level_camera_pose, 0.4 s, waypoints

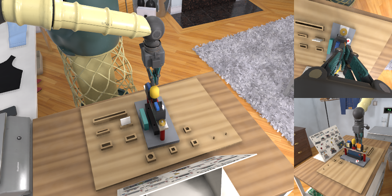R -1 664 737, 0 100 -1, 97 0 25, 3. Base. Camera 894, -3 73 69, 100 4 0
R500666434500600499597500525003 B500500500

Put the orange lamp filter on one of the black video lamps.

R500669434500600499597501525000
